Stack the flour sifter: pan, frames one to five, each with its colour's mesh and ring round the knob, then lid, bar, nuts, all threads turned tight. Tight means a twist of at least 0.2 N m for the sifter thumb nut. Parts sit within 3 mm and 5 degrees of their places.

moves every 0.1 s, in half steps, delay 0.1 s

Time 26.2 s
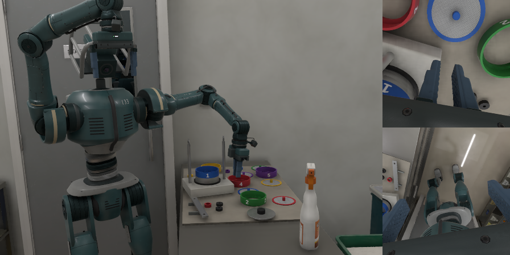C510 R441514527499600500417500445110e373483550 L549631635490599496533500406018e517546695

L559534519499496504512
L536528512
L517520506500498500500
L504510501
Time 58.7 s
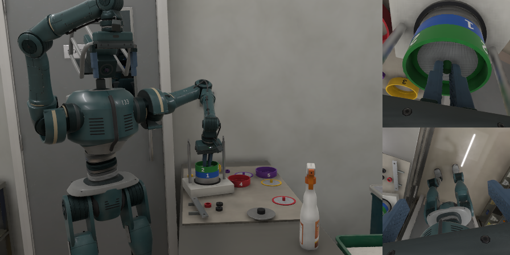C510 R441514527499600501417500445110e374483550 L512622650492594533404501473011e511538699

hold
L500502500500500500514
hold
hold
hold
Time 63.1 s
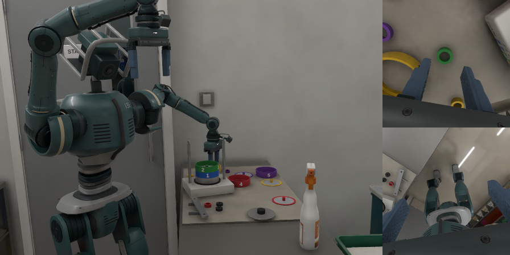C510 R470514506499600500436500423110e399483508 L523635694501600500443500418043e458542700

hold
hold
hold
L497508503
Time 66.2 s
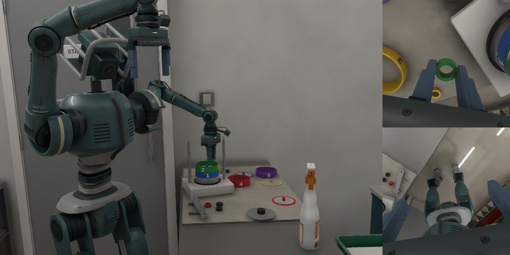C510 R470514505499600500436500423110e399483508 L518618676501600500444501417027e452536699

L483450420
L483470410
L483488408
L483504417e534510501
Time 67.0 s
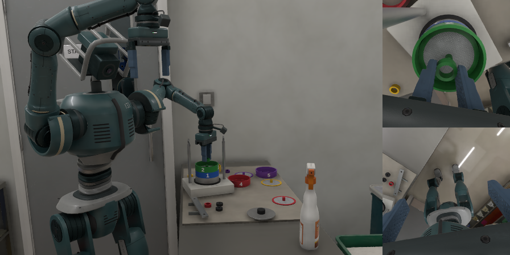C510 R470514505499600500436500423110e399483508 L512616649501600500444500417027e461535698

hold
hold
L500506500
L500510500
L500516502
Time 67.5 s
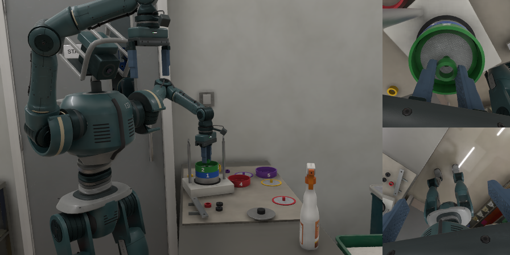C510 R470514505499600500436500423110e399483508 L512617649501600500444500417027e462535698

L500520500
L500522500
L500522500
L500514500
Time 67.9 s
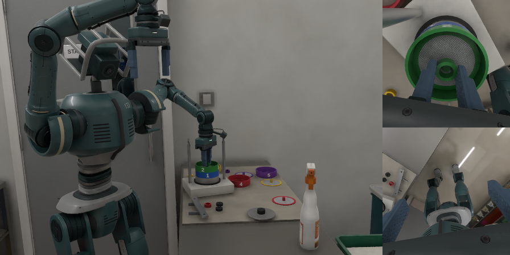C510 R470514505499600500436500423110e399483508 L512622649501600500444500417027e464535698

L500508500500500500514
hold
hold
hold
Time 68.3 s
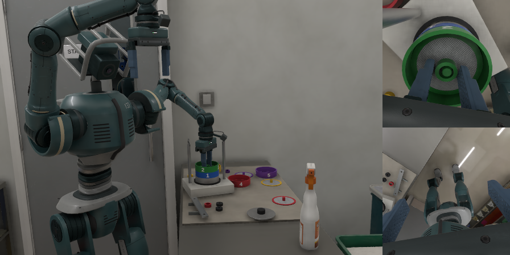C510 R470514505499600500436500423110e399483508 L512623649501600500444500417041e465535698

hold
hold
L498476498
L500454502e472498504
L507448534500496500500e454494504
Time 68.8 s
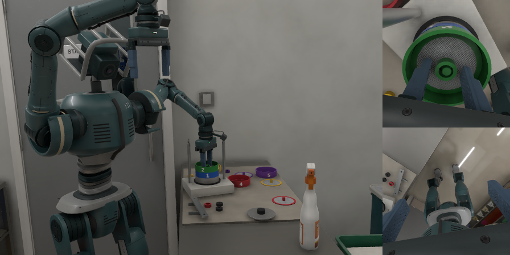C510 R470514505499600500436500423110e399483508 L512618649501600500444500417041e462535698

L515458571500492500482e444490502
L520480596500490500500e449492501
L522504605500488500500e467498499
L522520605500488500500e482504500
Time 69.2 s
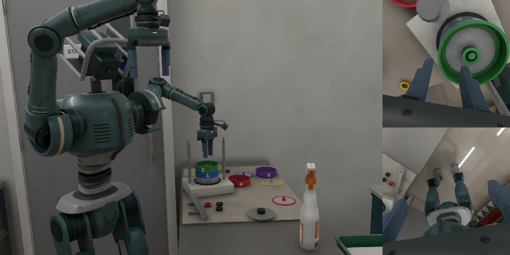C510 R470514506499600500436500423110e399483508 L516613667501600500450500413023e452534699

L521528603500488500500e489508502
L517532602502488500500e495512503
L515534601502488500500
L513538601500488500500
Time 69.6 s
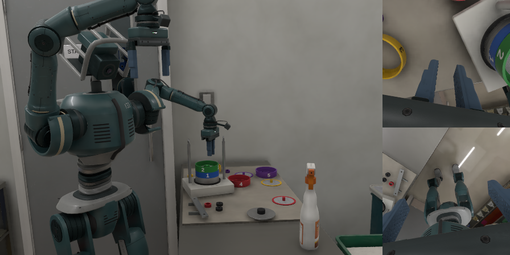C510 R470514505499600500436500423110e399483508 L519619687500600500457500410023e451536699

L509540598500488500500
L507540600502488498500
L507538600502488498500
L507536600502488500500
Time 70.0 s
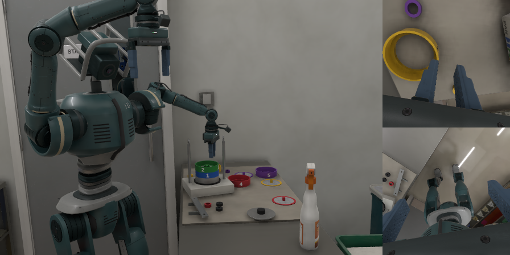C510 R470514505499600500436500423110e399483508 L521627709500600499465500406023e454541700

L507536598500488500500
L505538589500488500500
L505536573502490500500
L505528544
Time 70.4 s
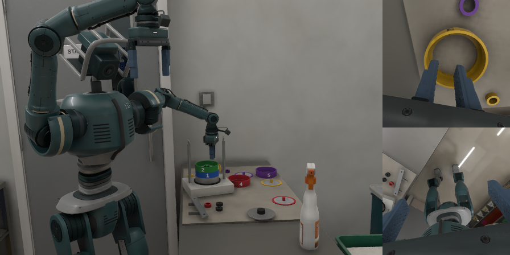C510 R470514506499600500436500423110e399483508 L522635728500600499474499404023e462550700

L504520519
L500510508
hold
hold
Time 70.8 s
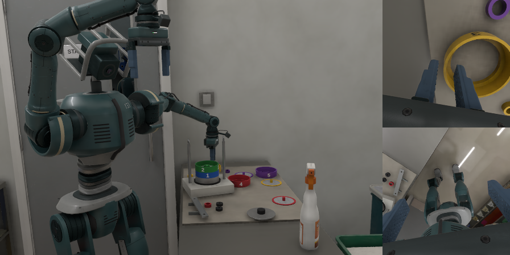C510 R470514505499600500436500423110e399483508 L523639733500600500475500403023e464552700

hold
L500514498
L500528498
L500534500
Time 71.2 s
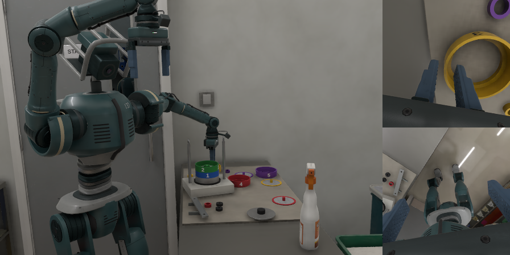C510 R470514505499600500436500423110e399483508 L523643733500600500475500403023e464553700

L500532500
L500522500500498498500
L500512500
L498506500500500500500
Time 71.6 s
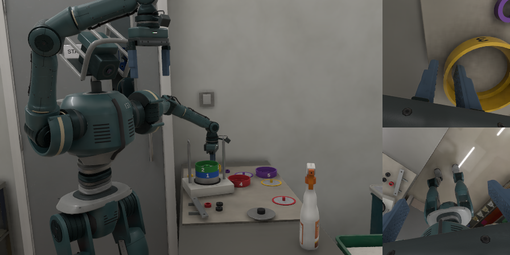C510 R470514505499600500436500423110e399483508 L523647733501600500476500403023e465556700

hold
hold
L500500500500500500477
hold
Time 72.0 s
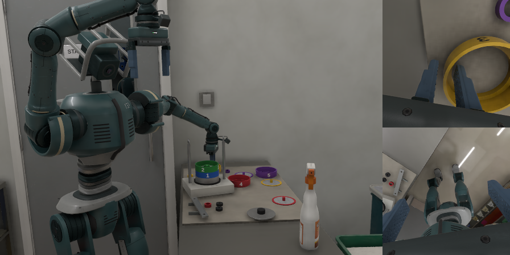C510 R470514505499600500436500423110e399483508 L523647733500600500475500403017e465556700

hold
hold
hold
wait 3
L501478496
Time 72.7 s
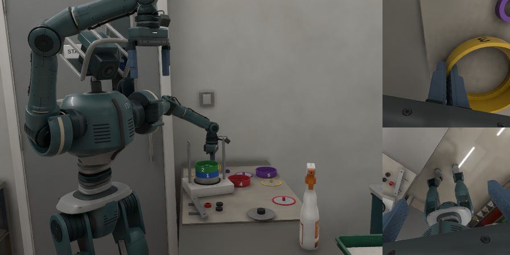C510 R470514505499600500436500423110e399483508 L523647733500600500475500403003e465556700

L501456488
L498438463500502500500
L498430436500504500500
L497430418e457454501
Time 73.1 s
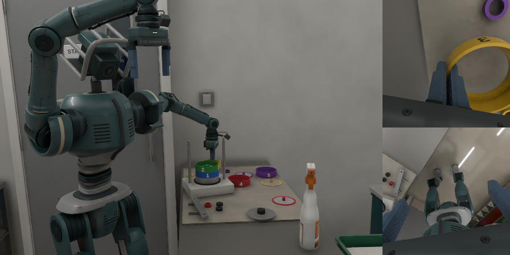C510 R470514506499600500436500423110e399483508 L523637727501600500474500403003e459547700

L501434412498504502500e464462498
L503434411e477458495
L503436411498502500500e481460494
L498438407498504500500
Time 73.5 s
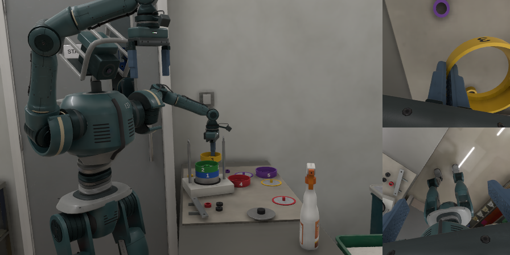C510 R470514506499600500436500423110e399483508 L523621706501600500472501404003e453538700

L492442406498506500500
L482452402500506500500
L477464399500504502500
L475480396498500502500e495490497
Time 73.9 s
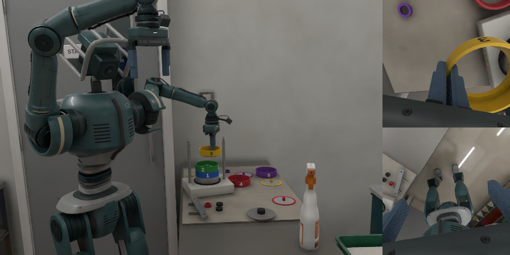C510 R470514505499600500436500423110e399483508 L520610685501600501468501405003e449531698

L478492395498496500500
L482504402498492500500
L489514420498490502500
L493518449498492502500
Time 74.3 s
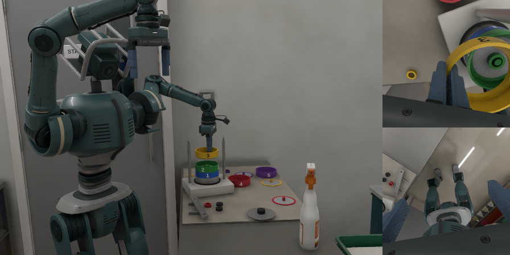C510 R470514505499600500436500423110e399483508 L516610665500600500473501404003e453530698

L497516475498494500500
L500510492
hold
hold
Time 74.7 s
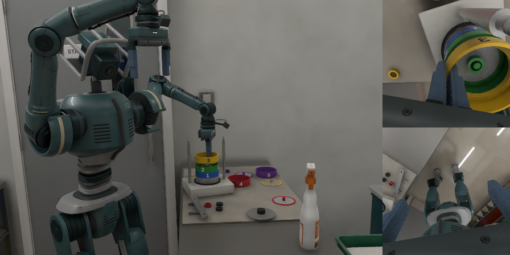C510 R470514505499600500436500423110e399483508 L515613661501600500475500403003e455531698

L500500500
hold
L500504500
L500510500
L500514500
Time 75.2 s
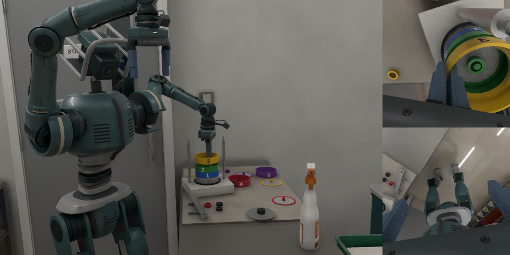C510 R470514505499600500436500423110e399484508 L515614661501600500475500403003e455531698

L500514500
L500510500
L500506500
L500504500
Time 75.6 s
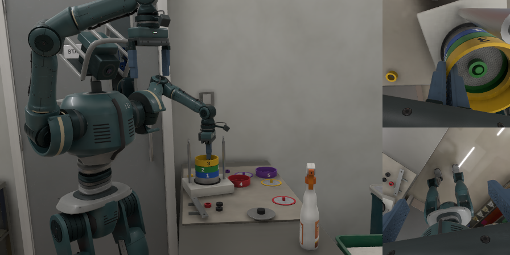C510 R470514505499600500436500423110e399484508 L515616661501600500475500403003e456531698

L500504500500500500515
hold
hold
hold
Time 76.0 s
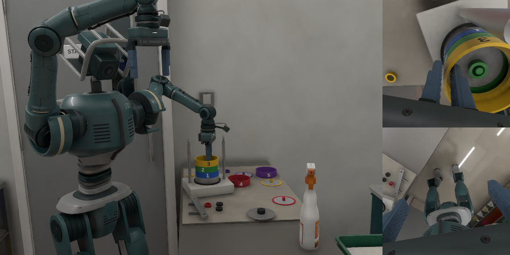C510 R470514505499600500436500423110e399484508 L515617661501600500475500403018e457531698

hold
hold
L498478500e487500501
L502456500e484500501
L528444512500502498500
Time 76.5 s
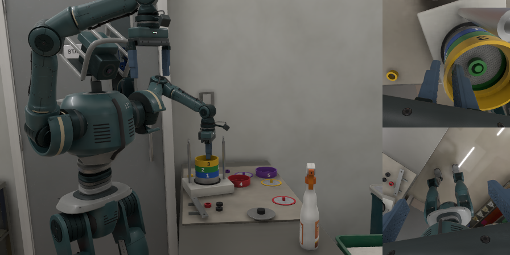C510 R470514505499600500436500423110e399483508 L516610662501600500475500403018e455531698

L562448528500506498500
L586466535498506498500
L599488534499506496500
L601508526499506494500
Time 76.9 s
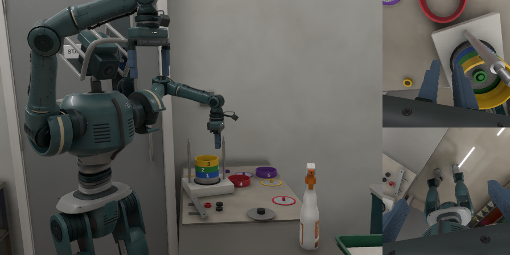C510 R470514506499600500436500423110e399483508 L535604669503600499471500404018e463533698

L600520520499506494500
L600532511499504494500
L597542505499502494500
L592552500499502494500
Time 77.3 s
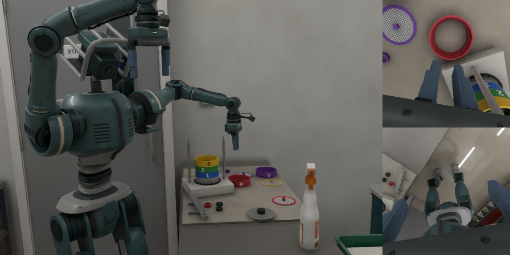C510 R470514505499600500436500423110e399483508 L553610671507600497468500405018e480539694

L589558495499502494500
L586560490499500494500
L586562490499500494500
L586562492499502494500
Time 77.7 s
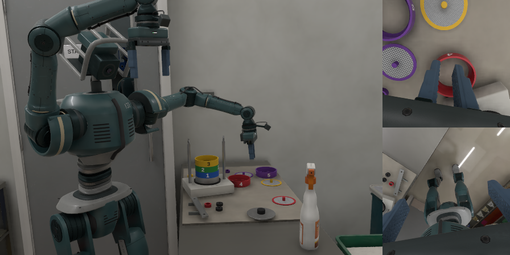C510 R470514505499600500436500423110e399483508 L574624669510599496468499405018e496548687

L586560492499502494500
L575558492
L559554494501500496512
L537540498
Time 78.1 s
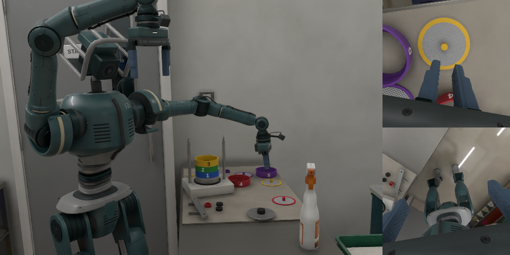C510 R470514505499600500436500423110e399483508 L588635667512599495467499406018e509558675

L516526499
L504512501500500498500
hold
hold
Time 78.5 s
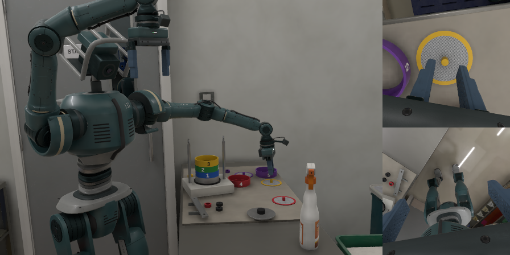C510 R470514505499600500436500423110e399483508 L590638667514599495467500406030e511560673

hold
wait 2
L500516500
L500532500
L500542500
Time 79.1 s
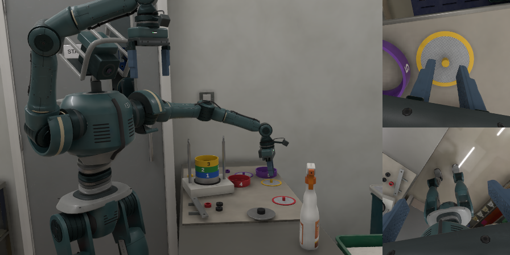C510 R470514505499600500436500423110e399483508 L590641668514599495467500406030e512562672

L500540500
L500528500
L500516500
L500508500
